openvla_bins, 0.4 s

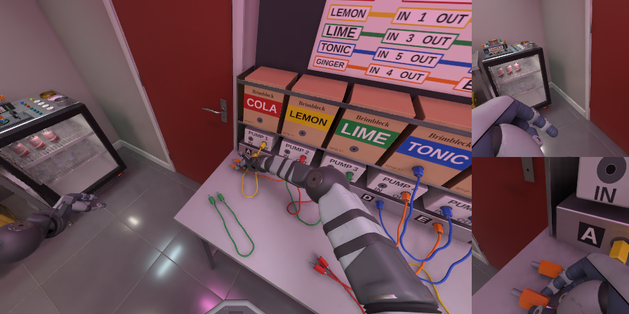R 4 48 843, -73 44 53, 32 -47 82, 4, tips 14 27 104, 13 52 105, 5 36 59, -8 34 53. L -410 133 513, 37 17 91, 82 41 -41, 16, tips 13 -19 105, 13 -60 105, 6 -36 62, -8 -34 56. Base. Head 0 45. Camera 647, 0 -71 -71

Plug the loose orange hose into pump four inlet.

121 114 116 130 129 127 0 126 118 136 125 138 136 128 128 126 128 128 126 128 128 128 128 128 128 52 128 128 128 128 128 128 128 128 128 128 128 128 128 128 128 128 128
